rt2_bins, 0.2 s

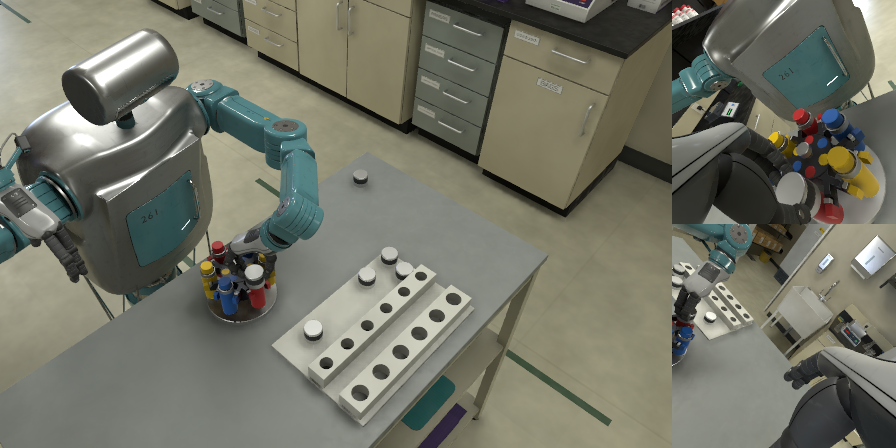R 299 -314 322, 0 0 -100, 100 -1 0, 96, tips 15 -12 123, 21 106 124, 4 106 125. L 478 -44 141, -1 -1 -100, 93 37 -2, 32, tips 16 -23 124, 22 -71 126, 4 -69 125. Base. Camera 1035 -568 1016, -40 59 -70, 83 56 1

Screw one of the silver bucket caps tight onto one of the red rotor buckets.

0 128 128 128 128 128 128 0 128 128 128 128 128 128 128 128 128 128 128 128 129 127 124 169 128 139 130 129 121 130 128 125 129 128 128 128
